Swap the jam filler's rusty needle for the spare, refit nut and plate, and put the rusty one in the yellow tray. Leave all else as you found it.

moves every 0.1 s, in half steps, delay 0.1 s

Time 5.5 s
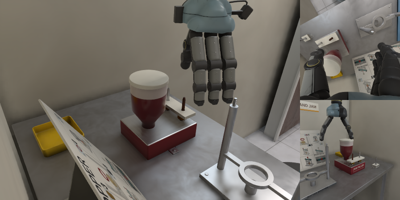C530 R531550377499600500519500402152t500408676i530590678m500590678r470590678e621422421

hold
R495506509500498500500t500501500
R490518523500496500500t500506502i500497501m500497501r500497501
R479530540499492502500t500501500i500499500m500499500r500499500
R467540555498486503500t500503502i500498501m500498501r500498501
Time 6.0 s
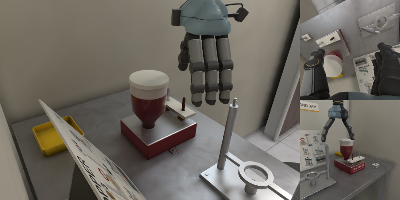C530 R529554381499600500522500403152t500411677i530589679m500589679r470589679e618423423

R470546568498478503500t500510504i500494502m500494502r500494502
R482552578498472503500t500499500i500501500m500501500r500501500
R494556582496468505500t500505502i500498501m500498501r500498501
R499556583497466508500t500510503i500495502m500495502r500495502
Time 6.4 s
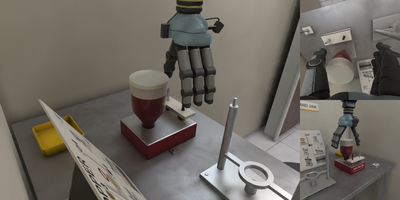C530 R524567400497600497545499411149t500414679i530587680m500587680r470587680e613426433

R499560570496470505500t500518505i500491503m500491503r500491503
R497562549498474503500t500517503i500491502m500491502r500491502
R496556528499482502500t500511502i500495501m500495501r500495501
R500542510t500504500
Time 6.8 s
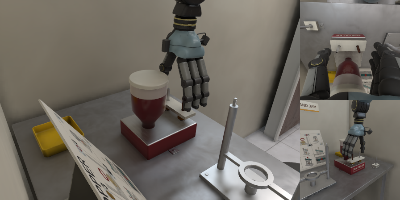C530 R524579409496600495559498419122t500432683i530577682m500577682r470577682e607431441

R502524501t500482494i500510496m500510496r500510496
Rt500478493
R500500500
hold
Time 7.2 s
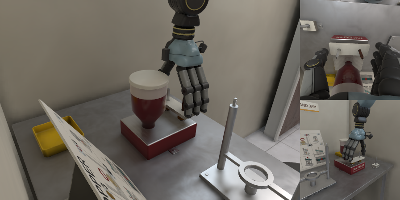C530 R524581409495600495559498419149t500414678i530586679m500586679r470586679e606432441

Rt500496498
R500508500
R500520500
R501526498
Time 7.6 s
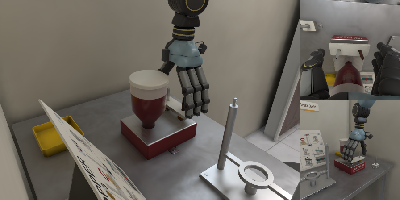C530 R524583409495600495559499419152t500411676i530587678m500587678r470587678e605433441

R501524498
R500516500
R500508500
hold
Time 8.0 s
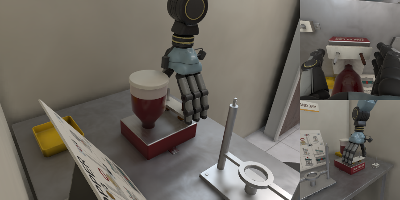C530 R524587409496600495559498419152t500411676i530587678m500587678r470587678e603435441

R500498500502500501500
R500498500
Rt500501500
Rt500504500i500497500m500497500r500497500
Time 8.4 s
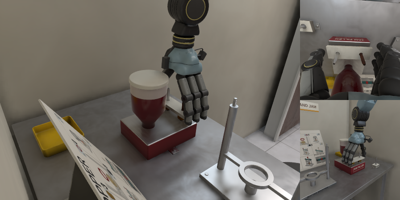C530 R524587409495600495559499419152t500411676i530587678m500587678r470587678e603435440

Rt500507500i500493500m500493500r500493500
Rt500510500i500490500m500490500r500490500
Rt500510500i500490500m500490500r500490500
Rt500500501i500501500m500501500r500501500
Rt500501501i500501500m500501500r500501500
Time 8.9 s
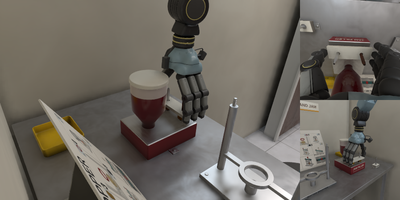C530 R524587409495600495559499419133t500421676i530576679m500577678r470576679e603435440

Rt500505502i500500501m500499501r500500501
Rt500508502i500496501m500495501r500496501
Rt500507501
Ri500497500r500497500
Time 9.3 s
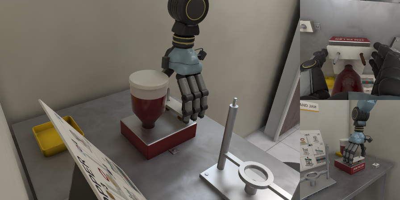C530 R524587409495600496559499419132t500422677i530575679m500578679r470575679e603435440

hold
R501496498t500506501m500496501
R501482498t500507501i500499500r500499500
R501466498i500498500m500495501
R501448498r500498500
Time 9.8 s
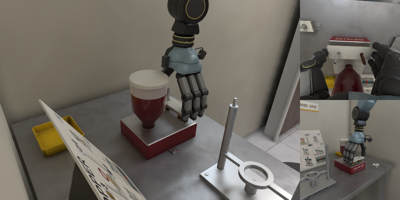C530 R524585409495600496559499419132t500422677i530574679m500578679r470574679e605433441

R501438498
R507440501
R516454502m500495500
R531482506500500497500t500508501i500498500m500494500
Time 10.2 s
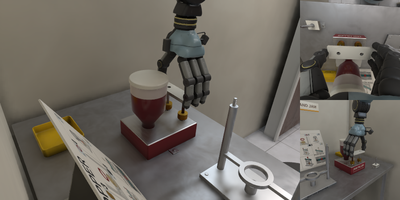C530 R526571409495600496559499419132t500423677i530574679m500578679r470574679e612427441

R545514510501500496500m500493501r500498500
R547548514
R536576516502500497500
R527592521502500497500
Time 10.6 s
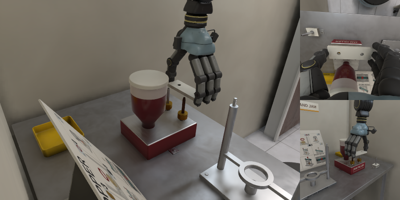C530 R534578412497600496559499419131t500423677i530574679m500578678r470573679e612428442

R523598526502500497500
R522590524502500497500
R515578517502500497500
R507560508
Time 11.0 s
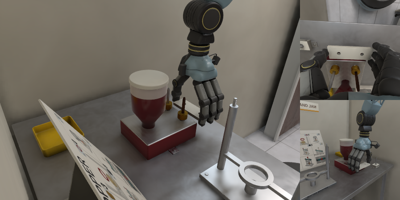C530 R539601417500600498559499419131t500423677i530574679m500578678r470573679e601437442

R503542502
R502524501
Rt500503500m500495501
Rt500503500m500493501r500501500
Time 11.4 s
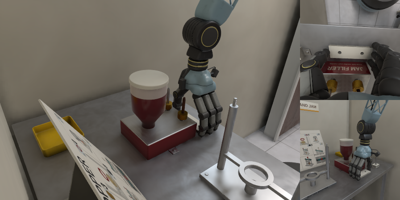C530 R539606417500600498559499419130t500425677i530572679m500578678r470573679e598440441

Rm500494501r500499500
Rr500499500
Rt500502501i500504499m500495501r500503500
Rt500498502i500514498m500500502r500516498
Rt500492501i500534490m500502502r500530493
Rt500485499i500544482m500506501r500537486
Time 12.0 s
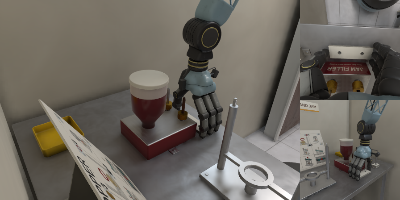C530 R539606417500600499559499419135t500422678i530587677m500580679r470588677e598440441

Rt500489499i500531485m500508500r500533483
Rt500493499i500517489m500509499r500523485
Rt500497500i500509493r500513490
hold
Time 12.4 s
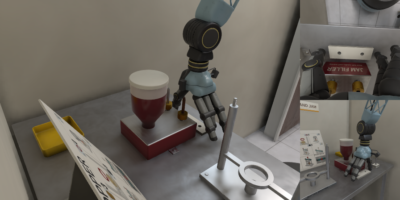C530 R539607417500600499559499419152t500411677i530620660m500590678r470622659e598440441

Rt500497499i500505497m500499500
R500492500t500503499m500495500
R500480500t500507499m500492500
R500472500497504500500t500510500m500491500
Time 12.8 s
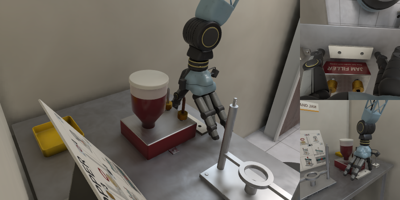C530 R539605417500600499559499419149t500413676i530624657m500585678r470624657e599439441

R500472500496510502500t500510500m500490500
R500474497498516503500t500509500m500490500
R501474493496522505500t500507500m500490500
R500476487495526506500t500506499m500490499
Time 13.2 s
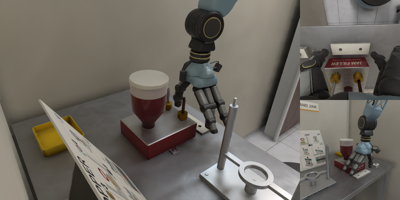C530 R539598416496600496547498412123t500425677i530623658m500571678r470624657e604434441

R498476486495528509500t500505499m500489500
R498480480495528509500t500506499m500489500
R497482478497528508500t500507500m500489500
R496484479497526508500t500508500m500488500
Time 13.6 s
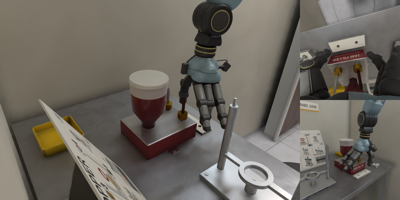C530 R538594412489599494527498404103t500432676i530623658m500558678r470624657e608430437

R495484481497526508500t500509500m500488500
R495486483498528509500t500509500m500488500
R494488482498528509500t500509500m500488500
R492488481498526509500t500509500m500488500
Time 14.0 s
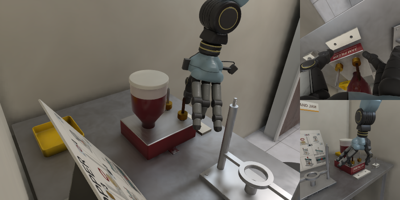C530 R537591408481598495506497400079t500441676i530623658m500544678r470624657e612427429

R491486485500526510500t500509500m500489500
R491486485500528510500t500509500m500495500
R491486483500528510500t500510500m500496500
R488486483501528508500t500511500
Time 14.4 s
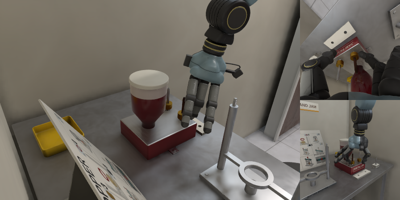C530 R535588405474597499488496401063t500450676i530623658m500537678r470624657e616425418

R487488485501528508500t500512500
R488496486503526510500t500501500m500498500
R487504490504526508500t500503499i500499500m500493498r500497503
R488510493504522508500t500502500i500501499m500499500r500501500
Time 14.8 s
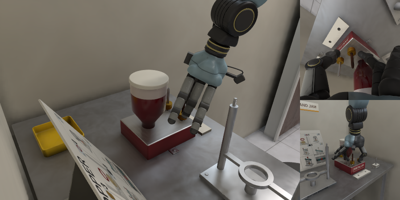C530 R532587402469595506468495406053t500457676i530623659m500533678r470624657e619426404

R490516497502518507500t500505500i500502498m500501500
R494520501502512504500t500505500r500501499
R493520502t500501500m500499500
R495514503t500503499i500501499m500494499r500498501
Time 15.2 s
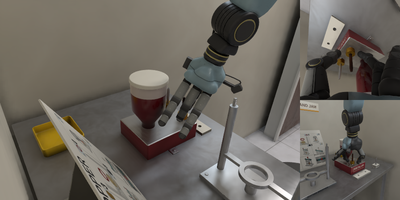C530 R530591402467594510459495409049t500461676i530621660m500533678r470623658e618430396

R497506500t500501500i500503497m500500501r500502498
Rt500502500i500504496m500503500r500504496
Rm500504501r500503497
Rt500500501i500504496m500499500r500504497
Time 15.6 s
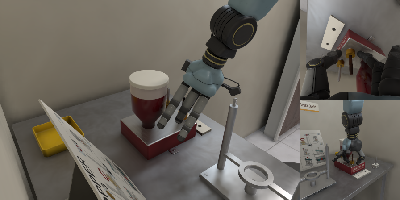C530 R530591402467594510459495409047t500463676i530621660m500534678r470620661e617430395

Rt500503500m500495500
Rt500506500m500491500
Rt500510500i500504496m500490500
Rt500511500m500489500
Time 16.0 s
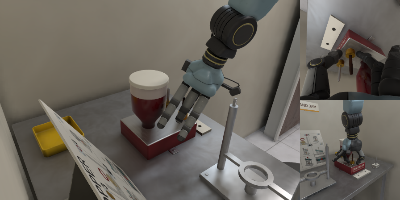C530 R530591402467594510459495409035t500468676i530620661m500526678r470624657e617430395

Rt500512500m500495500
Rt500502499i500504496m500494498r500499501
Rt500509495i500502499m500479491r500494505
Rt500519490i500498501m500463481r500493506
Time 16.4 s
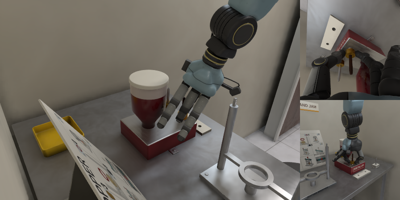C530 R530591402467594510459495409026t500474675i530620662m500523678r470623658e617430395

Rt500525488i500495504m500457476r500492506
Ri500492506m500459478r500492506
R503498502500490500500t500526489i500492506m500457477r500492506
R504496501500474500500i500492506r500492505
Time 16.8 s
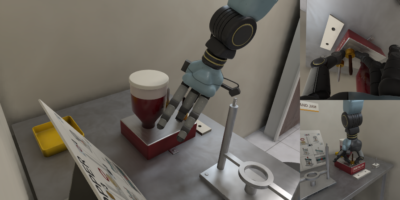C530 R529592402466594509462495408023t500476674i530613667m500522677r470613666e616430397

R503494502500464500500i500492505r500492505
R503496502500462500500r500492505
R503496502500460500500i500498501r500492505
R503494502498460499500i500496502r500492505e488492577
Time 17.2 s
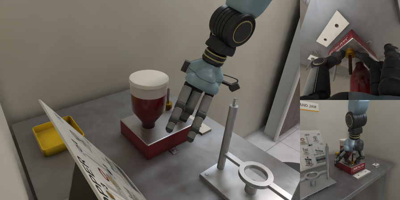C530 R529592402465594500489496401023t500475674i530605672m500521677r470604672e614428410

R502494501498460499500i500495503r500494503
R502496501500460500500
R500496503499462502500e491500577
R500494503497462500500m500458478r500497501
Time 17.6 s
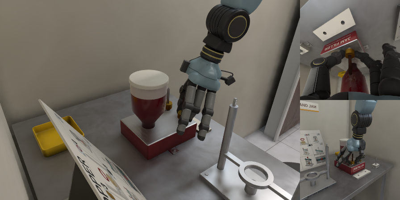C530 R529592402467594490518496402022t500475674i530601674m500521677r470598675e611428425

R500494503498462499500
R500496503498462499500
R502496501499470502500e494508563
hold
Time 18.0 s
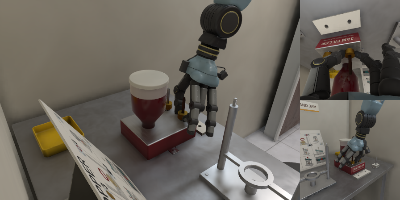C530 R529592402471594481544496410022t500475675i530600674m500521677r470595676e608430441

hold
R502496501498500499500
hold
hold
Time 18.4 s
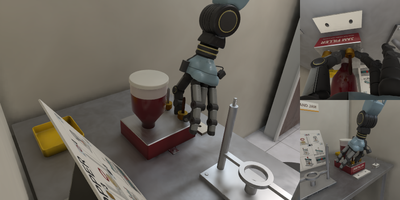C530 R529592402471594481544495410022t500475675i530600674m500521678r470595676e608431443

Rt500514495m500477491
R502498501t500501500m500499500
Rt500499500m500501500
hold
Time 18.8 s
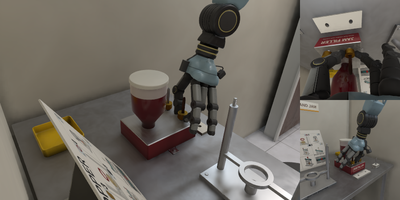C530 R529591402471594481544495410028t500473675i530600674m500524678r470595676e608430443

Rt500499499
Rm500500499
Rt500495500i500502499m500504499r500502499
Rt500490500i500513492m500511499r500515492
Rt500489501i500518488m500512500r500520489
Rt500493501i500516488m500508501r500520488
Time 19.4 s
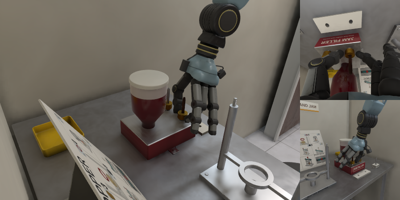C530 R530591402471594481544495410043t500465675i530611668m500532677r470607670e608430443

R501500498500498500500t500498501i500510492m500502501r500515489
R506500499503494500500t500496500i500508493m500503500r500509492
R510498500505488497500t500493500i500506495m500506500
R516496500507482495500t500490500m500510500r500505496
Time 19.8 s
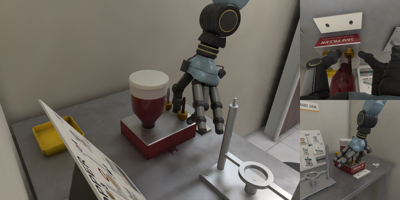C530 R531591402473594481548496412053t500460676i530622659m500537678r470618662e608430443

R517494501508476493500t500489500i500502498m500511500r500508493
R518494496509472492500t500488500m500512500
R517496498511470493500t500488500m500512500r500504496
R514500498512470494500t500487500m500512500
